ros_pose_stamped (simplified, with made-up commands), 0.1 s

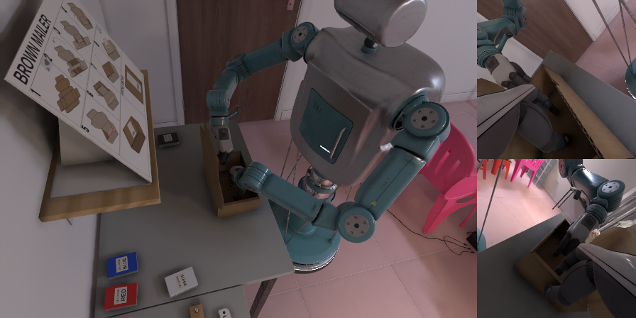R 432 -140 45, 9 -3 -100, 21 98 -1, 6, tips 16 30 124, 16 58 123, 6 45 63. L 444 -19 18, 16 -4 -99, 21 98 0, 25, tips 15 -19 124, 15 -75 125, 6 -44 74. Base. Camera 776 473 822, -38 -56 -73, -87 48 9
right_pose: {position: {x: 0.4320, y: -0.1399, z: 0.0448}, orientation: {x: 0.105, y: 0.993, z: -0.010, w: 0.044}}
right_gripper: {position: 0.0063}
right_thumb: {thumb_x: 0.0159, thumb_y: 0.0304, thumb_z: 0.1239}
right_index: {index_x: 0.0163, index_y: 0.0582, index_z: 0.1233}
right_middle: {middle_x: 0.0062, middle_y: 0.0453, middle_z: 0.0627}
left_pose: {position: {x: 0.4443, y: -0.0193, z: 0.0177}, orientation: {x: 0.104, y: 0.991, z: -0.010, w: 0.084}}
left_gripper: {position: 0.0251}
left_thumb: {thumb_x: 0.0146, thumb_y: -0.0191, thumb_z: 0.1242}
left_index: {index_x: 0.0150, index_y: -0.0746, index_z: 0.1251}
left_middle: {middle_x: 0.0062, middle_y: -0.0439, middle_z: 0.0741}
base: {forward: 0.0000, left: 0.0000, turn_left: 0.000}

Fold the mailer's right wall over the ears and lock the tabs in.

right_pose: {position: {x: 0.4310, y: -0.1443, z: 0.0277}, orientation: {x: 0.104, y: 0.994, z: -0.017, w: 0.037}}
right_gripper: {position: 0.0000}
right_thumb: {thumb_x: 0.0170, thumb_y: 0.0469, thumb_z: 0.1191}
right_index: {index_x: 0.0182, index_y: 0.0480, index_z: 0.1212}
right_middle: {middle_x: 0.0060, middle_y: 0.0454, middle_z: 0.0625}
left_pose: {position: {x: 0.4443, y: -0.0180, z: 0.0087}, orientation: {x: 0.104, y: 0.991, z: -0.010, w: 0.078}}
left_gripper: {position: 0.0271}
left_thumb: {thumb_x: 0.0169, thumb_y: -0.0183, thumb_z: 0.1247}
left_index: {index_x: 0.0151, index_y: -0.0763, index_z: 0.1255}
left_middle: {middle_x: 0.0060, middle_y: -0.0439, middle_z: 0.0736}
base: {forward: 0.0000, left: -0.0001, turn_left: 0.000}
